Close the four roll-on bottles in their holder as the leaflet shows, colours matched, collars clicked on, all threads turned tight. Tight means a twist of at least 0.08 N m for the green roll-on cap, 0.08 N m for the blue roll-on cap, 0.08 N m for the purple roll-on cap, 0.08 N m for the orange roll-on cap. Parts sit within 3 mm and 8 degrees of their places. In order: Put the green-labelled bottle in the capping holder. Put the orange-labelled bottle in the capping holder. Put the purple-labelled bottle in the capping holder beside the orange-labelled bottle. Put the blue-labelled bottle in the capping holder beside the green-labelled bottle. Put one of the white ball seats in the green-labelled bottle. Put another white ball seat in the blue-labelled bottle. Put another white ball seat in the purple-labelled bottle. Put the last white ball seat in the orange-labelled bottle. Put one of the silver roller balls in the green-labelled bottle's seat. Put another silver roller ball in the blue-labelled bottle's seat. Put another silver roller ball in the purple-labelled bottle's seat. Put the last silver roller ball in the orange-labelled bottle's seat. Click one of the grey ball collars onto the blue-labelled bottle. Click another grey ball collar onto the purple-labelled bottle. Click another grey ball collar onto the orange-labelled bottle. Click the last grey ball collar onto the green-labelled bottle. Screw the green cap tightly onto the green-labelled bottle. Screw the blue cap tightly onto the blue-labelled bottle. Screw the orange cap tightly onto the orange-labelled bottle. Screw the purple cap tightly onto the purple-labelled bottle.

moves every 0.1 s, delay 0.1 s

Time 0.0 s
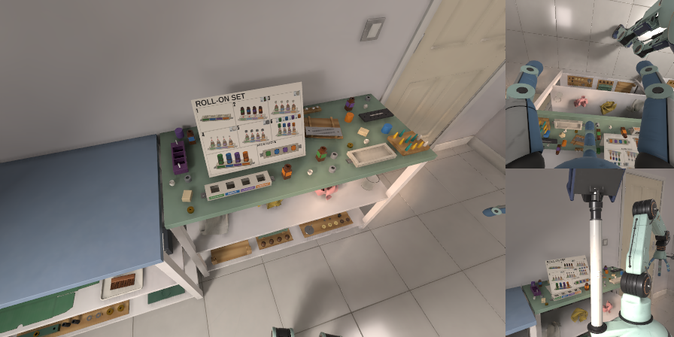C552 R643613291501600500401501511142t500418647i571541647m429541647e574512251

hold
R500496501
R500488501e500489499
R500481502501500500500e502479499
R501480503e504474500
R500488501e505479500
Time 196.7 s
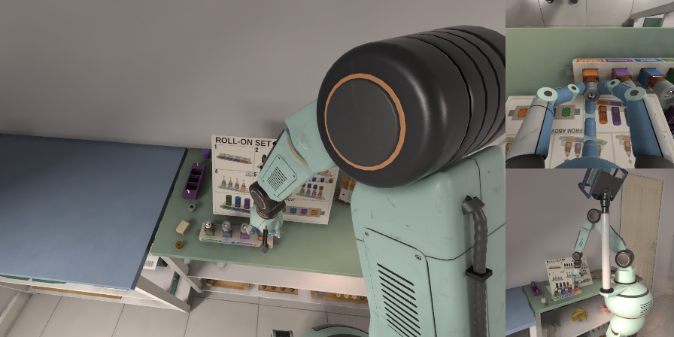C552 R509668323498600508419494558022t500484646i518511646m484510646e530527286

R500504500t500519490i477486486m524486485
R500507500t500523487i472483481m529483480
R500510500t500525485i469482478m531482477
R500512500t500526484i468481477m532481475
R500513500i469482478
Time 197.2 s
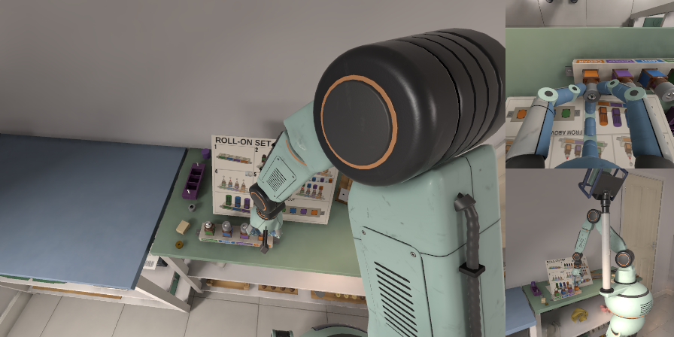C552 R509670323498600508419494558020t500485646i517510644m485510645e530528287

R500514500t500526484
hold
R499514501
hold
hold
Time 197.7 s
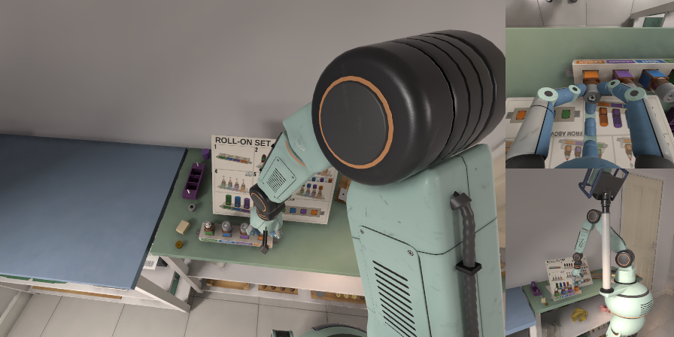C552 R509670323498600509419493558019t500486645i517511644m485510645e529529288

R500510501
R500505501
R499502501
R499498501
R499496501
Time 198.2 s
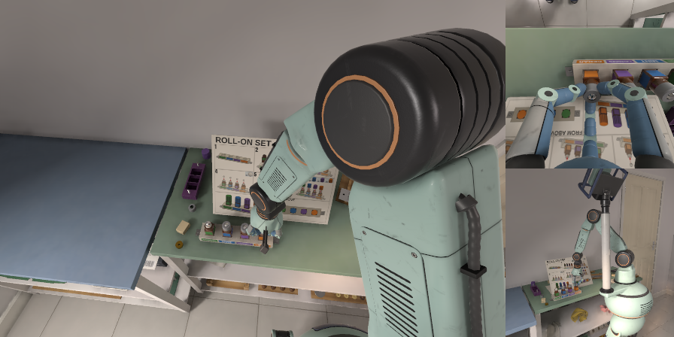C552 R509669323498600508419494558019t500485645i517511644m485510645e530528287

R500495500t500524486i471483481m529482479
R500496500t500518490i477486487m523485485
hold
hold
R500503500t500519490i477486486
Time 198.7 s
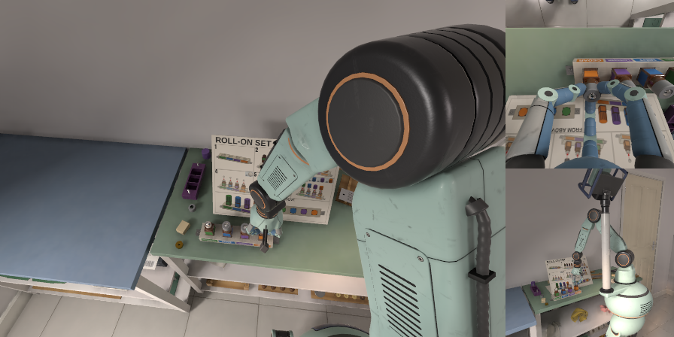C552 R509668323498600508419494558020t500485645i518511645m484510646e531527285

R500505500t500514493i482489491m518489490
R500504500t500505498i494496497m507496497
Rt500499500i501501500m499501500
Rt500497500i503502500m497502500
Rt500495500i504503500m496502500
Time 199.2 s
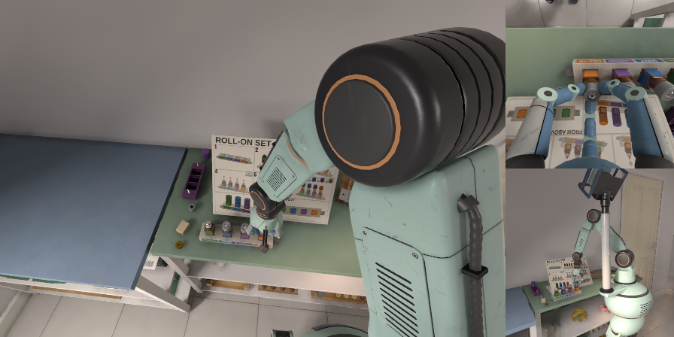C552 R509669323498600508419494558023t500483646i519512645m483511646e530528286

Rt500487500i509505501m491505500
Rt500488500i507504501m493504500
Rt500492500i503501501m495502500
hold
hold
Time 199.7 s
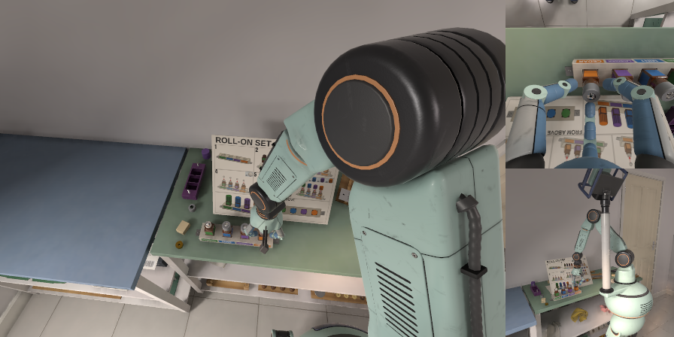C552 R509669323498600508419494558043t500470646i526515646m475515646e530528286

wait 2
R496488499
R491476497500501501500
R479472491500505501500
R466474487499510500500
R457478487498512500500
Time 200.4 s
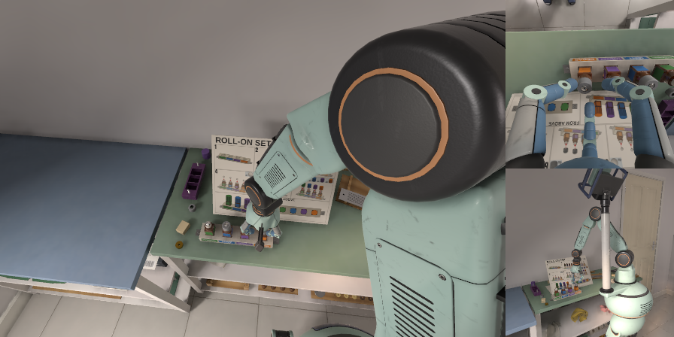C552 R504661321497600508421493561043t500470646i525515646m475515646e530523280

R455482489498512500500
R453486494498513501500
R452489501498513501500
R452496511498513501500
R454502519498512501500
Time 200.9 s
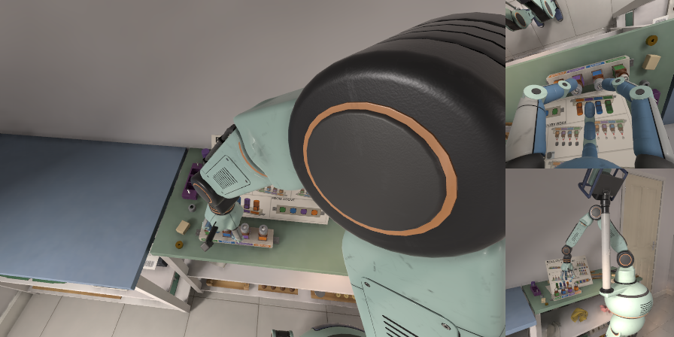C552 R480651316499600506438495578043t500470646i525515646m475515646e521523274

R458510526498512501500
R464516530499512501500
R469521533499513501500
R472524535499513500500
R475526536500512500500
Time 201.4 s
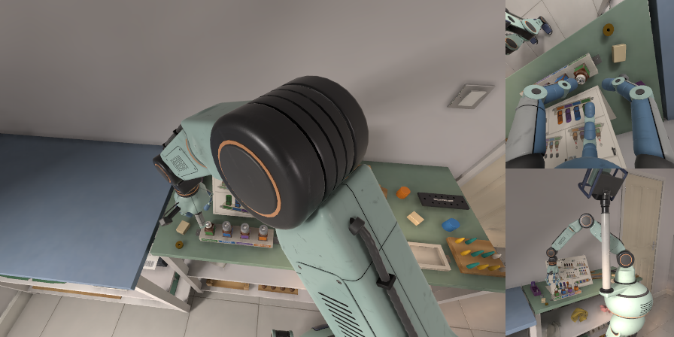C552 R458657330500600502459498591043t500470646i525515646m475515646e507538284

R476527536500512501500
R476529535500513501500
R479529531500512500500
R486528523500508500500
R492524513
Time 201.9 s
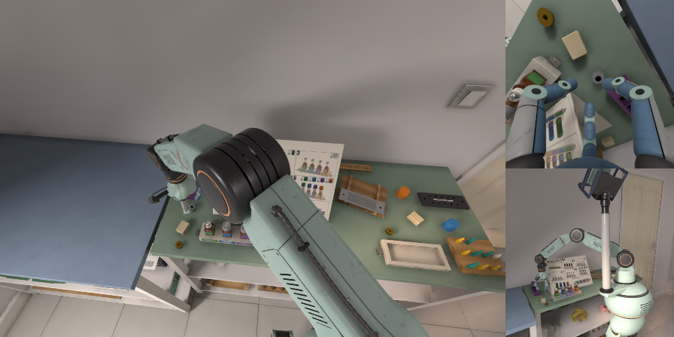C552 R444672348501600500482501598043t500470646i525515646m475515646e496564296

R497514506
R500504502501500501500
hold
R500500500
R500502500
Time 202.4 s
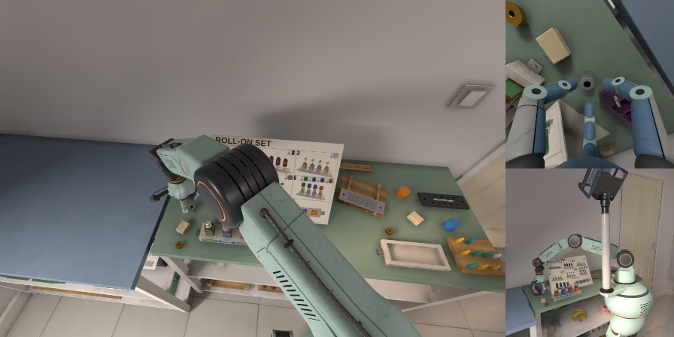C552 R442678352500600500484500599043t500470646i525515646m475515646e495572299

R502509498
R504517497
R503519499
R500516500
R500510500
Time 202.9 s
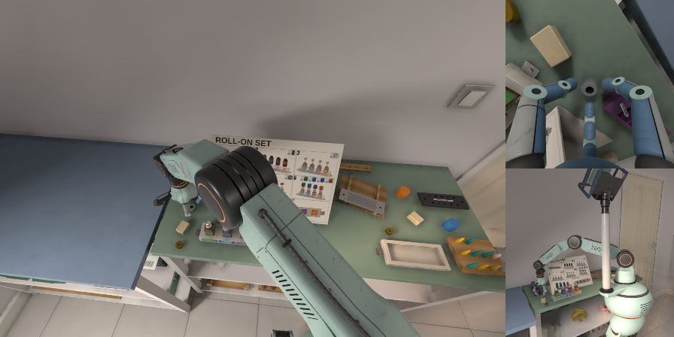C552 R443684351500600500484500599043t500470646i525515646m475515646e494575299

hold
R500500500
Rt500504500i496497500m503498500
hold
hold
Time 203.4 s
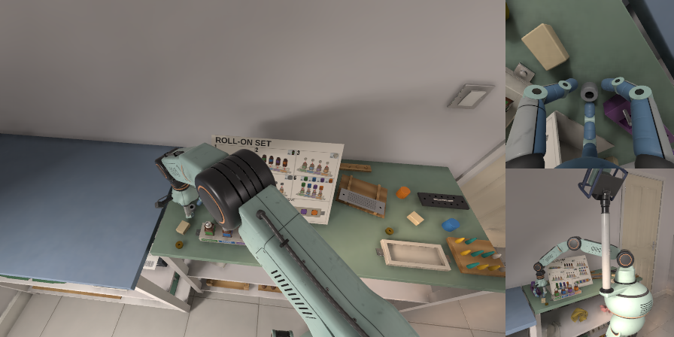C552 R443687351500600500484500599040t500472646i524514647m476514646e494577299

Rt500504500i496498500m503498500
Rt500504500i496498500m503498500
Ri496498500
Rt500504501i496498500m503498501
Rt500504501i496498500m503498501
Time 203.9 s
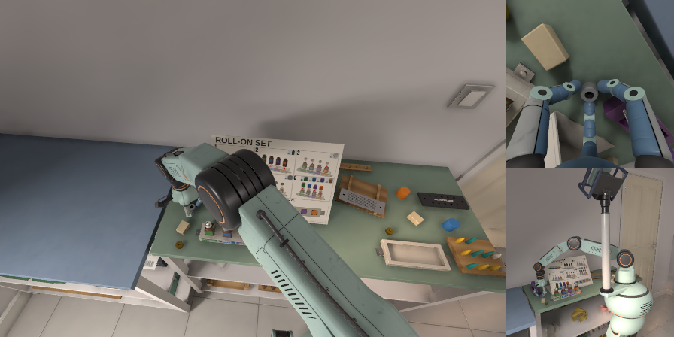C552 R443687351500600500484500599028t500478646i518510647m480511646e494577299

Rt500504500i496498500m504498500
Rt500501500i495497500m505497500
Rt500504498i496498498m504498498
Rt500507497i493495496m508496496
R500499500t500508496i492495495m509495495
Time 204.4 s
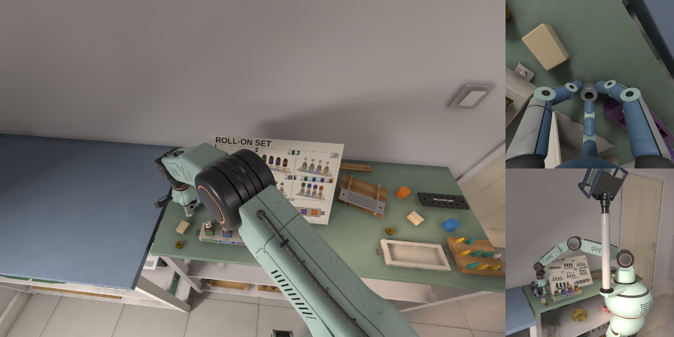C552 R443687351500600500484500599023t500480647i516509647m482510647e494577300

R500494500t500507497
R500487500m508496496
R500483500
R500483500
R500490500
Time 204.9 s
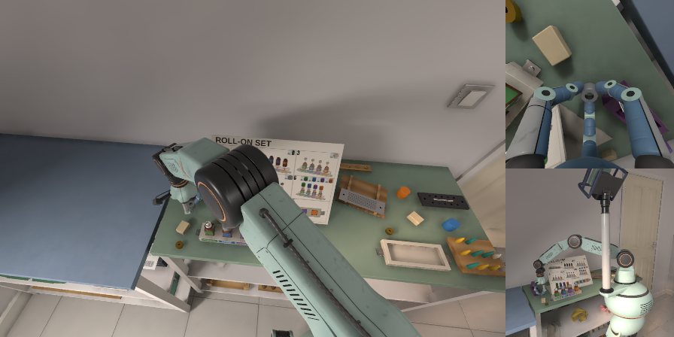C552 R443681352500600500484500599022t500481646i516509646m482510646e495573299

hold
R500500500
hold
R501498499
R503487496
R506475492500498500500
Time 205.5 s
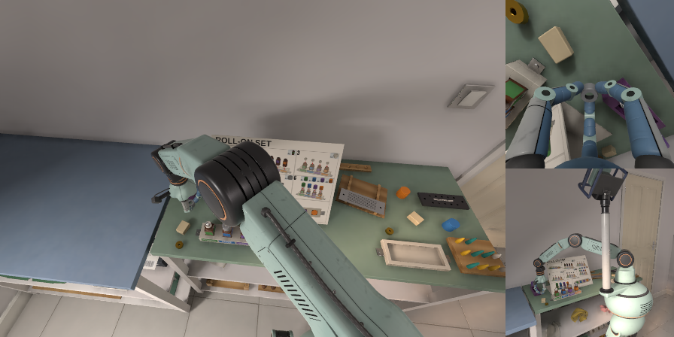C552 R443679351500600500484500599022t500481646i516509646m482510646e495571298

R514470484500486500500
R521471476499473500500
R525474471499467500500
R526476469499465500500
R527479469499465500500
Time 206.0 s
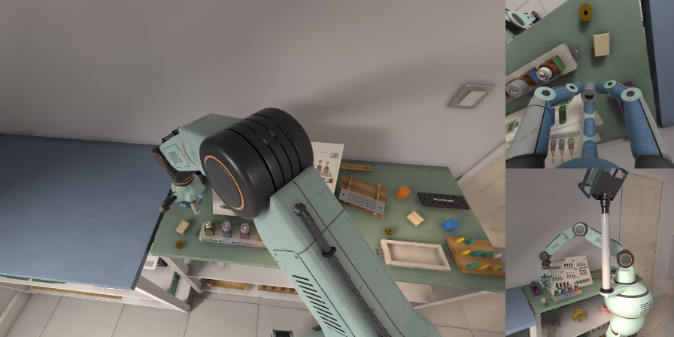C552 R453664340499600500447499585022t500481646i515509646m482510646e502551292

R526484471499468499500
R520496477500480499500
R513507485
R506508493499498499500
R502503498
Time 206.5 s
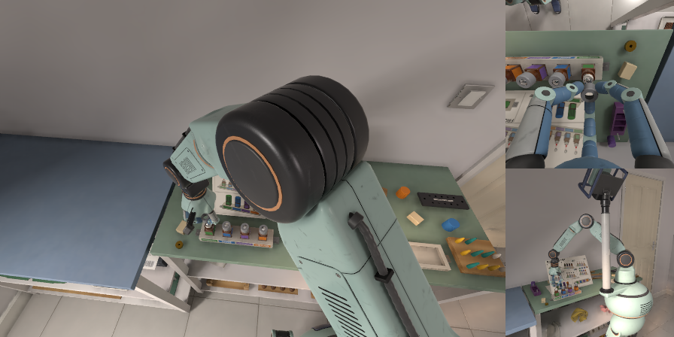C552 R463660328500600501419499559022t500481646i515509646m483510646e509537284

hold
hold
R499505499499501500500
R499509499498501499500
R500510500
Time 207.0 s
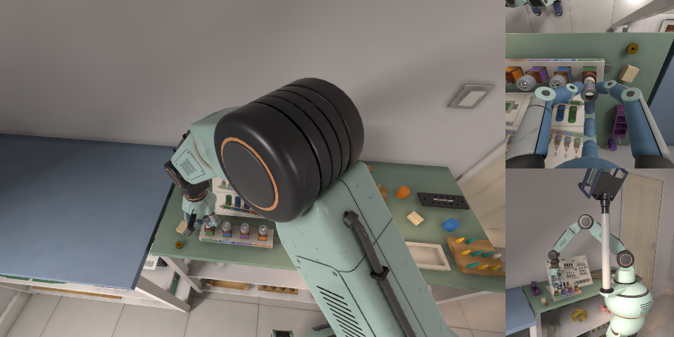C552 R463662327501600499419501559022t500481646i515509646m483510646e509538285

R500509500
R500509499
R500509500
R500509500
R500509500
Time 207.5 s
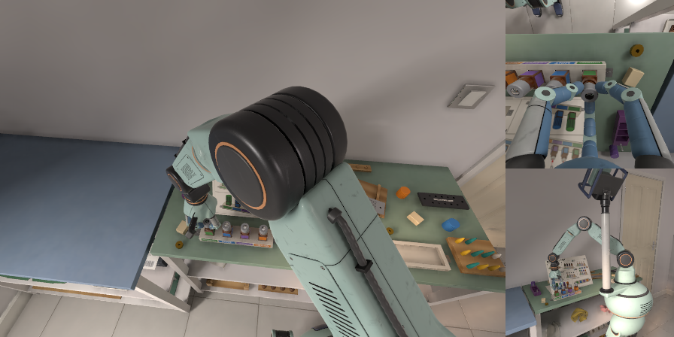C552 R463667327501600498419502559022t500481646i515509646m483510646e507541287

hold
R500501500
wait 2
R500501500t500513494i484490490m515491492
R500502500t500522488i473484480m526485483
R500504500t500527484i468481474m532481476
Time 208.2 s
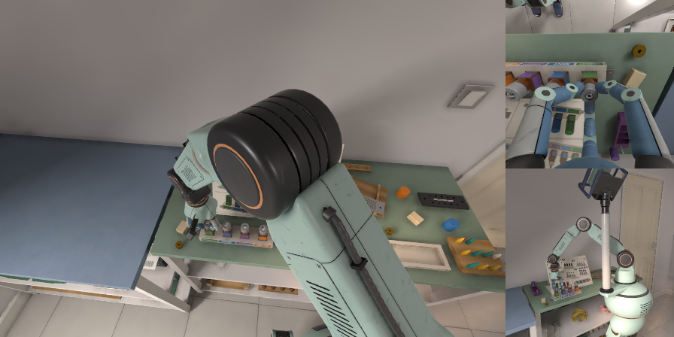C552 R463669327501600498419502559022t500481646i515509646m483510646e506542288

R500507500t500527484
R500510500m532482477
R500512500
R500514500i469482476
R500514500
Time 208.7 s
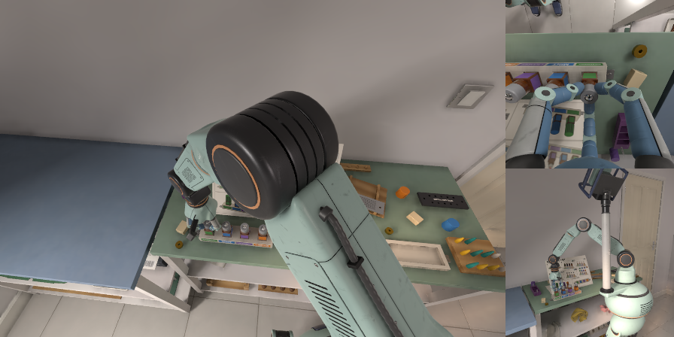C552 R463670327501600499419502559019t500482645i514508645m483509645e505543289

R500515500
R500516500
hold
R500514500
R500511500
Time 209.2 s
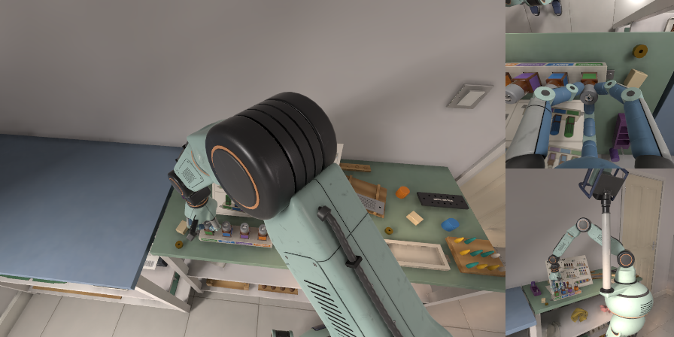C552 R463670328501600499419501559019t500482645i514508644m484508644e505544289

R500506500
R500502500
R500499500
R500497500
R500495500
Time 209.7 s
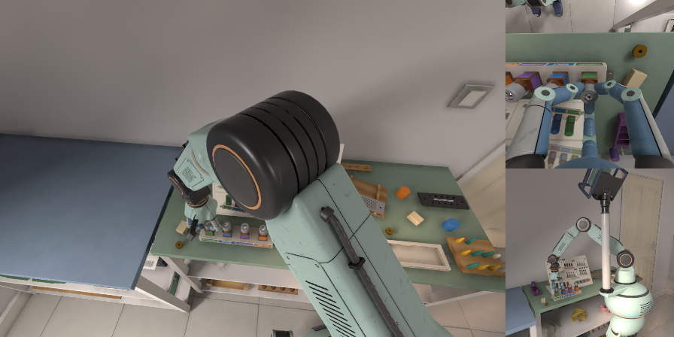C552 R463669327501600498419502559019t500482646i514508645m483508645e506543288

Rm533483476
hold
hold
R500502500
R500504500t500521489i476485483m526486483
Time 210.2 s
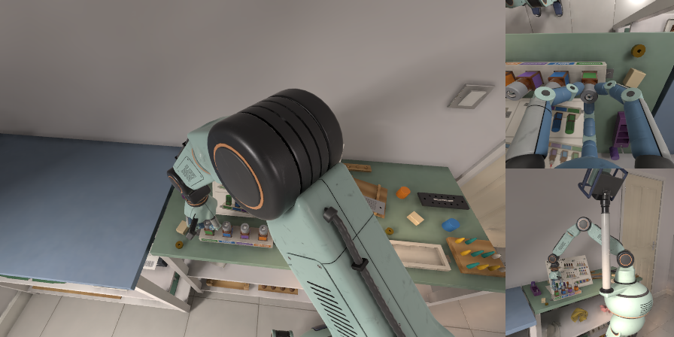C552 R463668327501600498419502559020t500482646i514508645m483509645e506542287

R500503500t500507497i491495496m510495496
Rt500499500i501500500m499500500
Rt500497500i502502500m497502500
Rt500496500i504502500m496503500
R500501500t500491500i509506501m492506501
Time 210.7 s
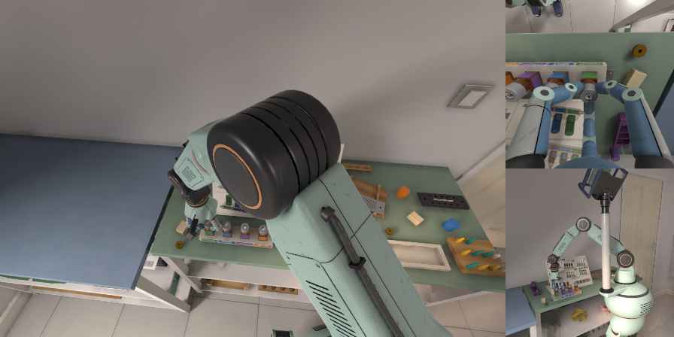C552 R463669327501600498419502559024t500479646i516509645m481509646e506543288

Ri510505501m494505501
Ri507504501
hold
hold
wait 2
R501485500
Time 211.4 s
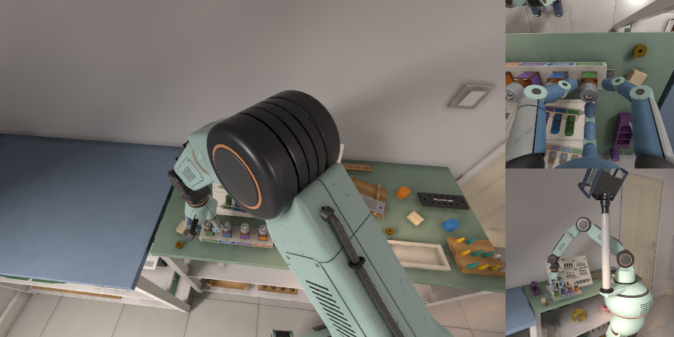C552 R463669327501600498419502559043t500470646i525515646m474515646e506543288

R503470503500499500500t500497500i503502500m497502500
R511461510500496500500
R519459517500494500500i503502500
R524461522500491500500
R528464526500489500500
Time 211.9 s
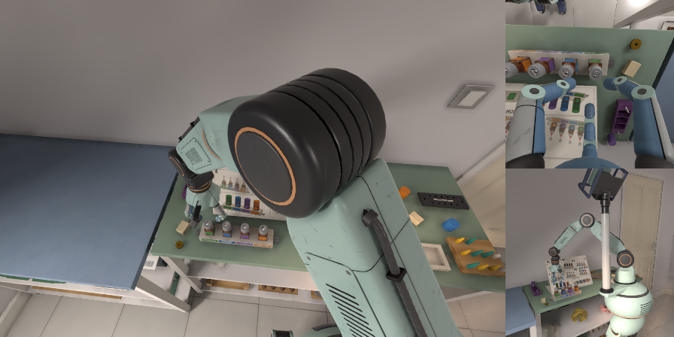C552 R468654331501600499416502555049t500468646i528516646m472516646e513534284

R530467528499488500500
R530467529499488500500
R530468528500489500500
R530468528500489500500
R531467529500488500500
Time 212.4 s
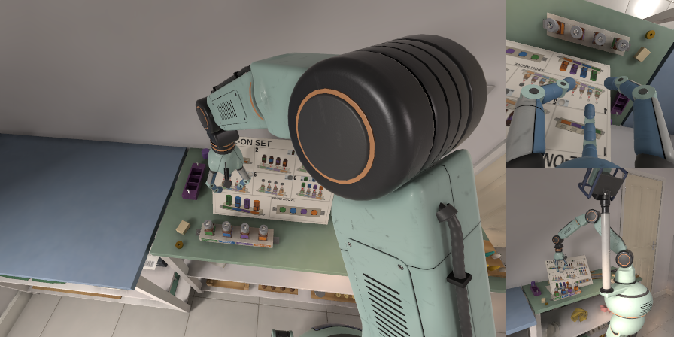C552 R484635346500600498406501535050t500467646i529517646m471516646e525528284

R531468529500488500500
R532469530501488500500
R532472531501488500500
R534478532500488500500
R536484535500488500500
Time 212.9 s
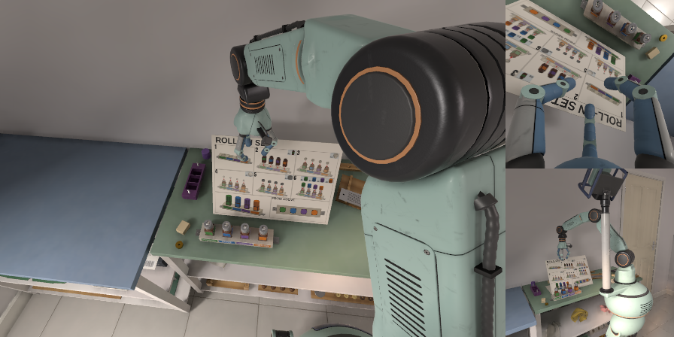C552 R502617363500600499401500513050t500467646i529517646m471517646e534527287

R537492537500488500500
R537498538500488500500
R538504537501488500500
R539510535501488500500
R538517530501489500500
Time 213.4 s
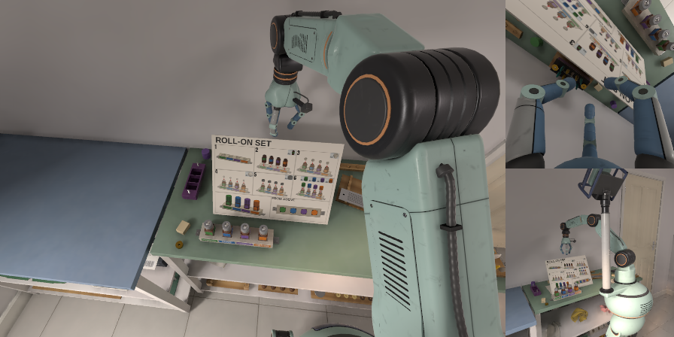C552 R520613381500600498400500492050t500467646i529517646m471517646e541537300

R538524526501489500500
R537532519501488500500
R535538513501488500500
R533540508501489500500
R532542505501488500500
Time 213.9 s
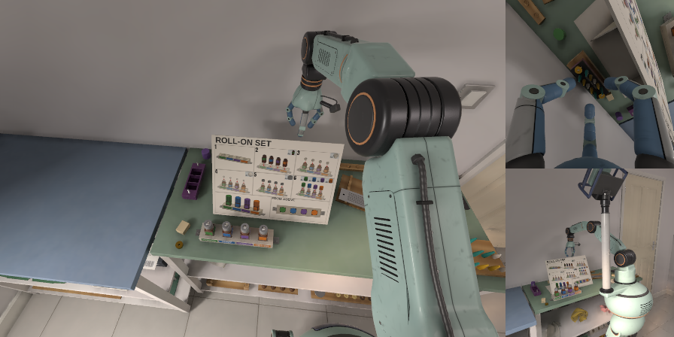C552 R543628395500600499406499467050t500467646i529517646m471517646e549550311

R531543505501488500500
R531542505501489499500
R531543504501488499500
R530543504501488500500
R530543505500488500500
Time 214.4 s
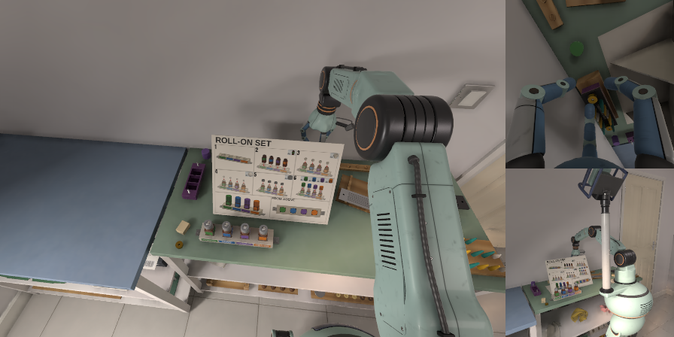C552 R561651398500600500415500447050t500467646i529517646m471517646e558561316

R526540505500489500500
R518535503501493500500
R510528501501497500500
R504514500
R501505500
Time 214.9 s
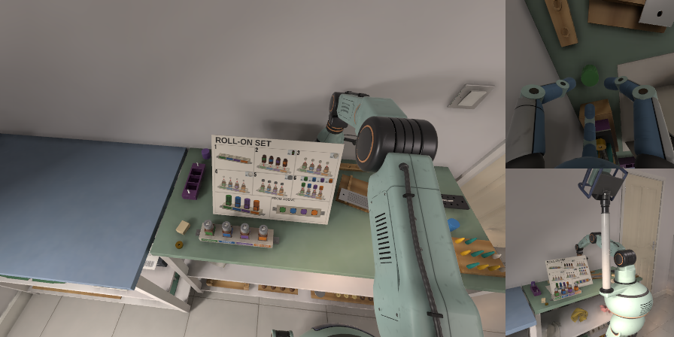C552 R572672400500600500425500434050t500467646i529517646m471517646e564575321

hold
hold
R501508499
R501517498
R501519498
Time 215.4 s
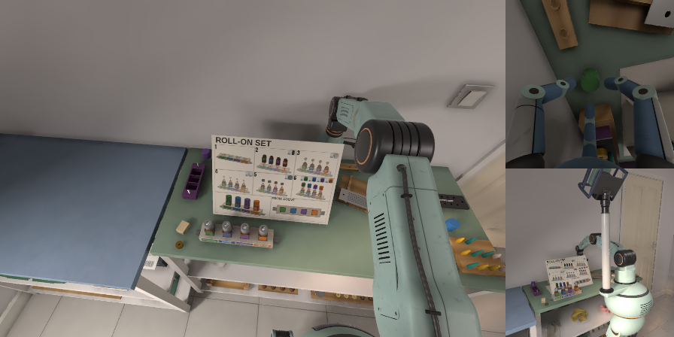C552 R573676400500600500425500434050t500467646i529517646m471517646e564576322

R501516499
R500509500
hold
R500500500
Rt500504500i496498500m504498500
hold
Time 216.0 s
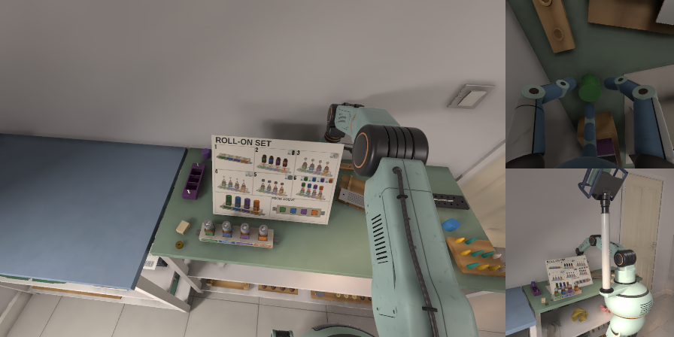C552 R573681400500600500425500434050t500467646i529517646m471517646e565580322

Rt500504500i496498500m504498500
Rt500504500i496497500m504498500
Rt500504500i496497500m504498500
Rt500504500m504498500
Rt500504500i496498500m504497500
